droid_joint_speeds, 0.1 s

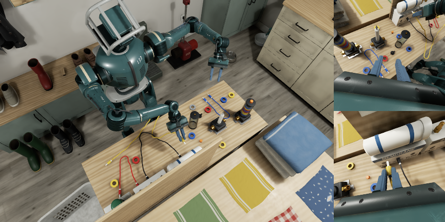R joints 96 -1 -110 88 -123 77 105, 526 59 150, 63 -8 -77, -12 -99 1, 13. L joints 113 107 -99 115 -66 73 -39, 366 415 265, 44 -46 -77, -72 -69 1, 35. Torso joints 486. Base. Camera 862 -261 1264, -42 27 -87, 57 82 -1

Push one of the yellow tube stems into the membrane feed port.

[-0.42, -0.22, -0.22, -0.51, -0.31, -0.40, -0.15, 1.00, 0.00, 0.00, 0.00, 0.00, 0.00, 0.00, 0.00, 0.68, 0.000, 0.000, 0.000, 0.00]
